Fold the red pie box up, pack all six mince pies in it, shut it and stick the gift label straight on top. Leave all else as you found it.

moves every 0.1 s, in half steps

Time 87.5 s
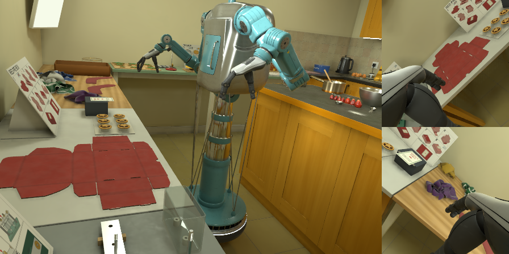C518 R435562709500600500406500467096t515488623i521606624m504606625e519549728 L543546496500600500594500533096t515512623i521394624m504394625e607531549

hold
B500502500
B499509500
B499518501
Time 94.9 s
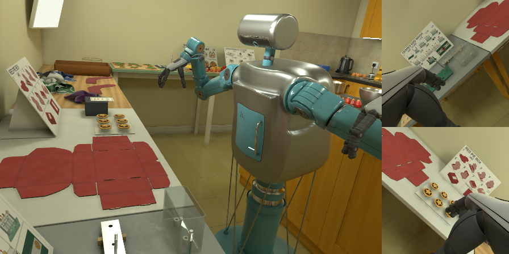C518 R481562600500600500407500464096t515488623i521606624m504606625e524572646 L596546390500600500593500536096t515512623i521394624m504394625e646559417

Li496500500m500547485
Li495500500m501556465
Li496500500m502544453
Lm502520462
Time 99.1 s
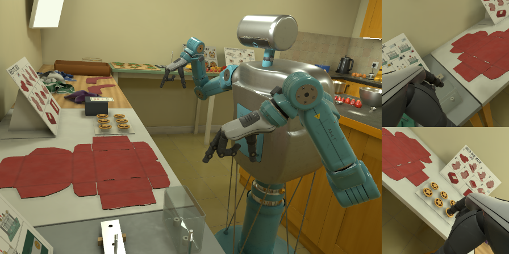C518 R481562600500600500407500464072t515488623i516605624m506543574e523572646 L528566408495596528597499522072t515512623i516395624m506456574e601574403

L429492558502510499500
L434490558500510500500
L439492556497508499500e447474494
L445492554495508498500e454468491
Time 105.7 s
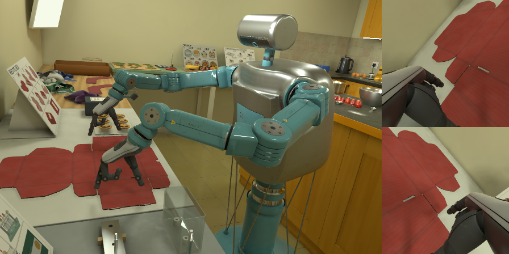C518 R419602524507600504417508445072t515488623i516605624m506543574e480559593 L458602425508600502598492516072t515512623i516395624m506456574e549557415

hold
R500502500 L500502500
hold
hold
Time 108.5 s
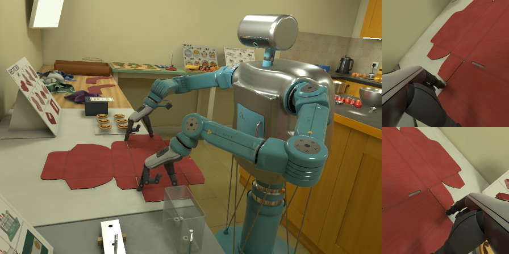C518 R452608538505600502414505450069t515488623i516600625m506543574e491563620 L484608439505600501599495511069t515512623i517400626m506456574e569562404

R494466496502494499500t500509501i499491501 L494468500499506498500t500492502i499505500
R496468484497482503500t500515501i499491497e492480496 L488470513499518504500t500487502i498507499
R497480475496474506500t500513501i499492495 L483480519500528506500t500486501
R493486475496472506500t500509499i500493489 L481486518501530508500
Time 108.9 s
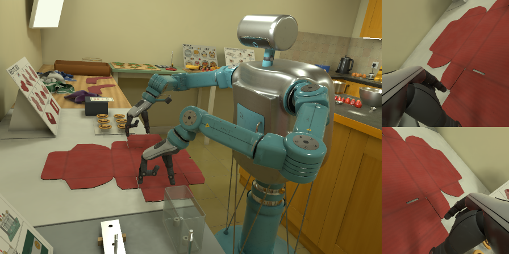C518 R451603535503600502420503440049t515501626i515588624m506543574e489560619 L481603441503600500600497499052t515500626i515410627m506456574e567560404

R494490477496470506500t500503497i501490483 L482490515501530508500t500496498i500505491
R492494484495470504500t500506493i501490486 L484494510502530506500t500494493i501510483
R490498489494470502500t501511485i501490492 L484498504501530504500t501489485i501511483e496492499
R487502492494468502500t500511484i501490498 L485502499503532503500t500490484i501509489
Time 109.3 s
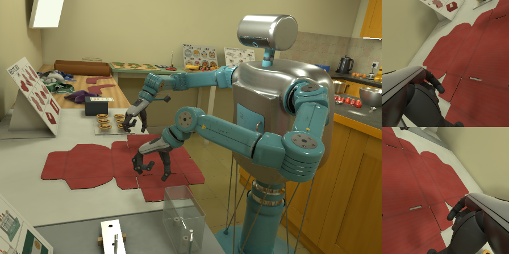C518 R449601531500600499435499424036t516509619i516576608m506543574e489560619 L478601443499600500597501477037t516490619i516421611m506456574e566559404

R487502494494468502500t500511488i500495500 L484504497503532503500t500492487i501510496
R487504494496470501500t500510494i500495500 L484504497504530505500t501490494i501510499
R485504495496470501500t501510498 L486504497503530503500t501490498i501505500
R485504495496470501500t500503499i501493498m500500499 L485504495503532503500t501495499i501503500
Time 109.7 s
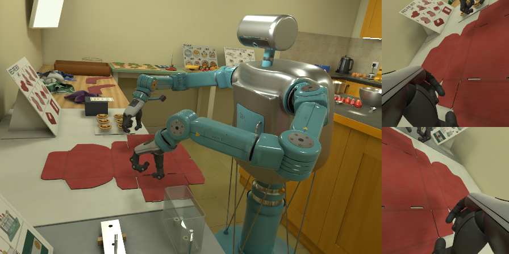C518 R446602530500600495454496411019t516522606i517569608m506543574e489560618 L474602442497600503590504456020t517478607i517431607m506456574e564560405

R485504495496470501500t500497500i500499500m500501500 L485504495503532503500t500499500i500501500
R485506495496468501500t501500500 L485506495501530504500
R485506495496468501500t501503500m500500501 L484506497501530504500t500498500
R485506495496470501500 L484506497503532503500t500499500i500502500
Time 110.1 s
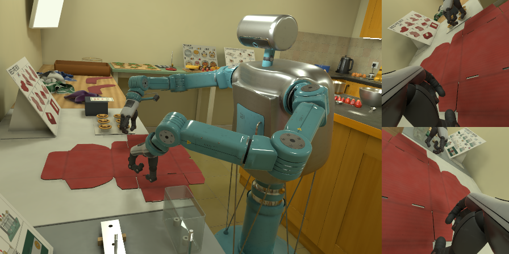C518 R443603529500600493475493403018t517523606i517567608m506544574e487561615 L471603441495600506577507437018t517477607i517432607m506456574e560561408

R485504495496470501500t500505499i501495498m500500499 L485504495503532503500t500495498i501506498m500500498
R483504495496468501500t500501500i500499500m500500499 L485504495501530502500t500499500i500501500m501500500
R483504495496468501500i500501500 L483504495501530504500t501499500i500499500m500500501
R483504493496470501500m500500501 L484504497503532503500t500500501
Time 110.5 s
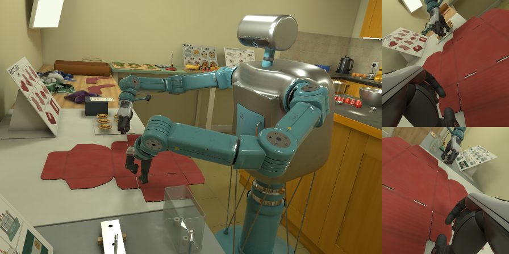C518 R440603528502599490495490401013t517527606i518565607m506544574e485563608 L468603441495600508563510423013t517474606i518435607m507456573e553562413

R485506493496470501500 L484504497503532503500
R485504495496470501500 L483502495501530504500
R485504495496470501500 L483504495501530504500
R485504495496470501500 L483504495501530502500
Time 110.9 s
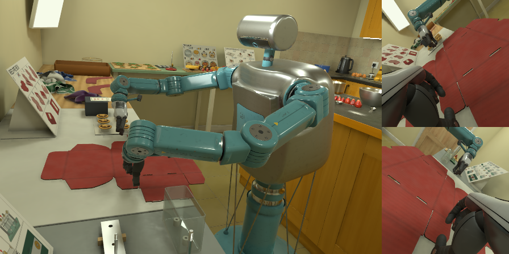C518 R437604526504599487520486403015t517526606i517568607m506544575e482563598 L464604440495599512541513410014t517474607i517433607m506456575e543560421

R488504496498476501500 L489504498501524502500
R495502498501488502500
R499500498501496502500
hold
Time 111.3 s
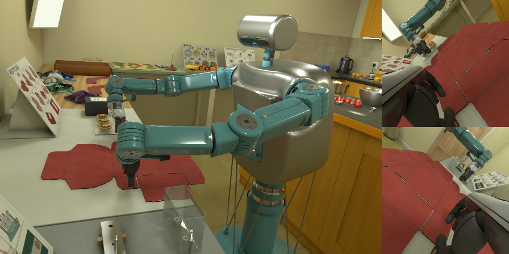C518 R435605525504599486531486406015t517526606i517568607m506544575e481562592 L463605439495599513531514406014t517474607i517433607m506456575e537557428

L498500501500500500500
hold
L500500500
hold
hold
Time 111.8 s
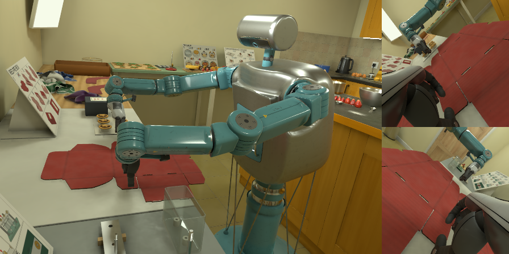C518 R435605525504599486531486406015t517526606i517568607m506544575e481562592 L463605440495599513531514406014t517474607i517433607m506456575e536557428

Le497508510
hold
Le494516513
hold
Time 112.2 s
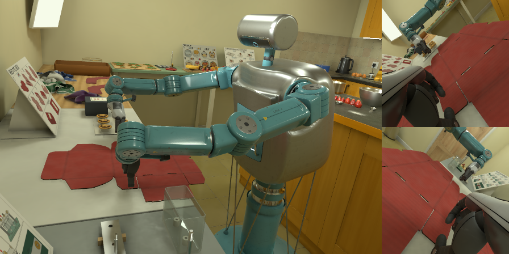C518 R435605525504599486531486406015t517526606i517568607m506544575e481562592 L463604439495599513531514406014t517474607i517433607m506456575e536559430

Le495516515
hold
Le493512517
Le492510518
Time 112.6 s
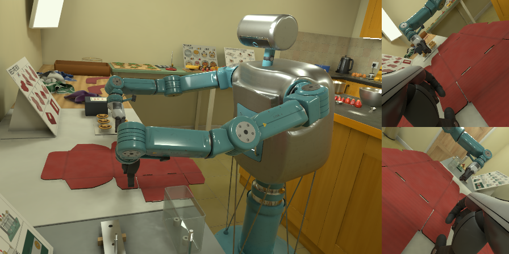C518 R435605525504599486531486406015t517526606i517568607m506544575e481562592 L463604439495599513531514406014t517474607i517433607m506456575e535561433

Le492510518
Le491506516
Le492504518
hold
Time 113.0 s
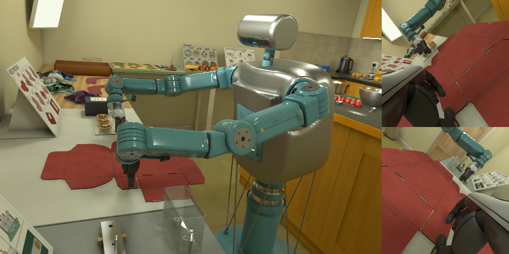C518 R435605525504599486531486406015t517526606i517568607m506544575e481562592 L463605439495599513531514406014t517474607i517433607m506456575e533563437

Le493502511
hold
hold
hold
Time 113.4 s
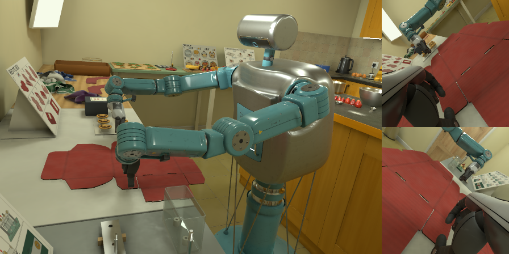C518 R435605525504599486531486406015t517526606i517568607m506544575e481562592 L463605440495599513531514406014t517474607i517433607m506456575e532563438

hold
hold
Re501508497
Re504518492
Re506522487
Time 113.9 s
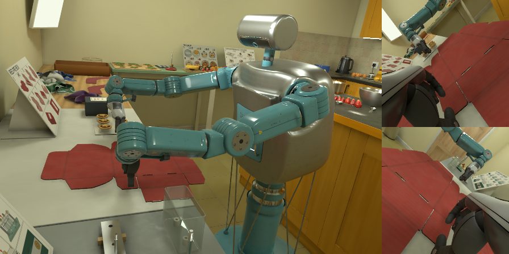C518 R435605525504599486531486406015t517526606i517568607m506544575e481563591 L463605439495599513531514406014t517474607i517433607m506456575e532563438

Re506520487
hold
hold
hold
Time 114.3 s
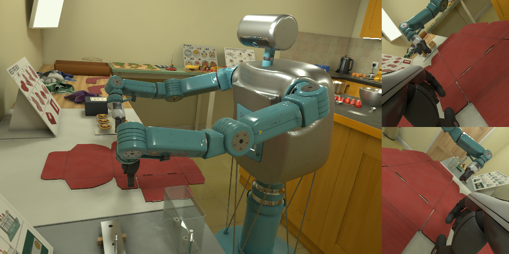C518 R435605525505599486531486406015t517526606i517568607m506544575e482566590 L463605439495599513531514406014t517474607i517433607m506456575e532563438

R500516500 L498516501500496500500
R501532502 L498534501500490500500
R501542502 L497542503500488500500
R500538500 L497538503500490500500
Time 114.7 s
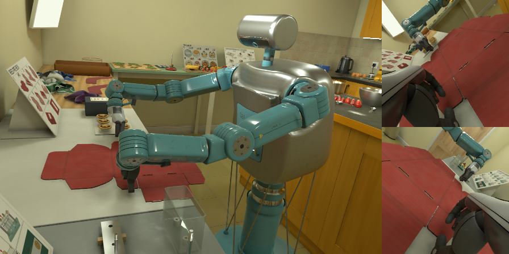C518 R435610526505599486531486406015t517526606i517568607m506544575e483568589 L462610440494599513536514408014t517474607i517433607m506456575e534568439

R502522493 L497522510500494500500
R505508485 L495508515
R506504481 L494506519
R507502483 L493504517
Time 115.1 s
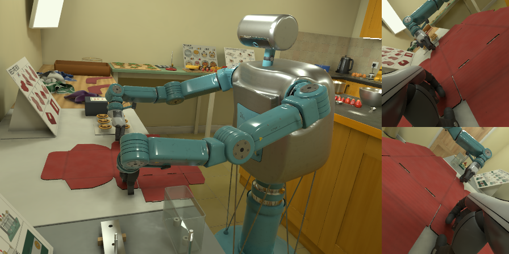C518 R436613523504599487531486406015t517526606i517568607m506544575e483569587 L461612442494599512539514409014t517474606i517433607m506456575e534570440

R505496485 L497496514t501500500
R504488488 L497488514
R506478487t500503499 L497478514
R505466485 L495468517t500497498
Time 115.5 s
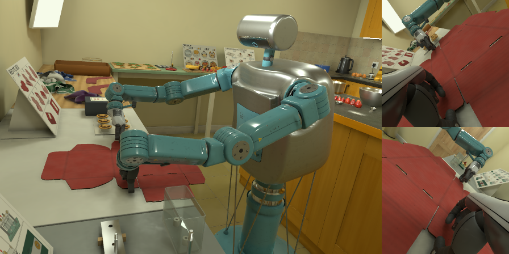C518 R436610523504599487531486406018t518523608i517568607m506544575e483569588 L461610443494599512539513409017t518477608i517433607m506456575e534571440

R507460478t499505497 L494460524t500496497e498496501
R511456471t499506497 L492458531t500495497e497494499
R514458461t499508496 L488462538t500494496e496494501
R514466461497498499500t498504497i499504500 L488468538t499497497i499496500e495494504
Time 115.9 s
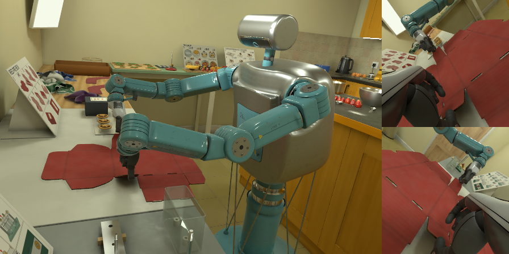C518 R437602520504599487530486406019t517522607i517568607m506544575e482565587 L460602446494599512539513409018t517477607i517433607m506456575e534569440

R504476488488500496500t498501498i499506500 L496478512512500504500t499501498i499494500e503498486
R492484520480500492500i499505500 L504484482522500507500t499503500e511496472
R490488525483500493500t500497501 L508488474517500507500t500504501
R498492511t501496501 Lt500503502
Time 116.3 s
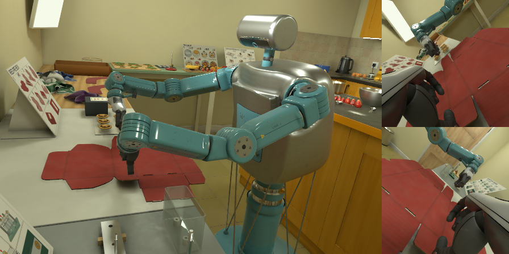C518 R437597520507597477530476408020t516524605i516573608m506544575e482566589 L460597446490597522538524411021t516478605i517427607m506456575e535568436

Rt501497501
L500500500
Rt500499501
Lt500501501i500499502
Lt501505508i500492510m500499511
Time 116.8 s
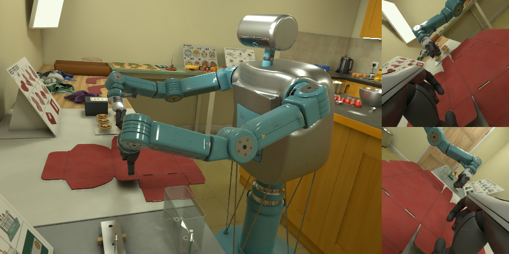C518 R437597520508597476530475408023t516520606i516573608m506544575e482566589 L460597446490597522538524411023t516480607i516427608m506456575e535568436

Lt503516516i501480517m499490532
Lt500526516i502475515m498461547
Lt499526509i504480507m498441538
Lt499519501m499455520
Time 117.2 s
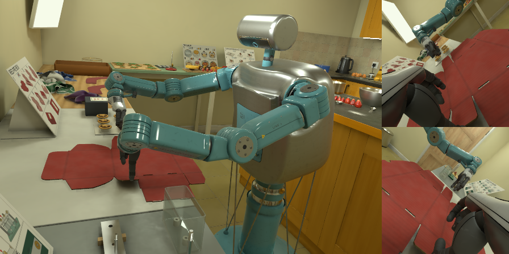C518 R437596520508597476530475408024t516520607i516573608m506544575e482566589 L460597446490597522538524411076t517504624i518400625m504425622e535568436

Lt498509499i503494499m500473503
Lm500487500
hold
Lm500495500
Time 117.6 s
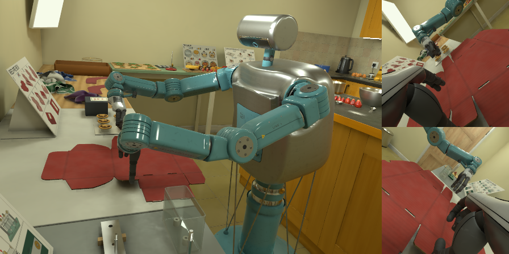C518 R437596520508597476530475408024t516520607i516573608m506544575e482566589 L460597446490597522538524411096t515512623i521394624m504395626e535568436

hold
Rt500500501i500501502
Rt501495508i500507510m499501511
Rt503484516i501520517m498510532
Rt500474516i503526514m498538547
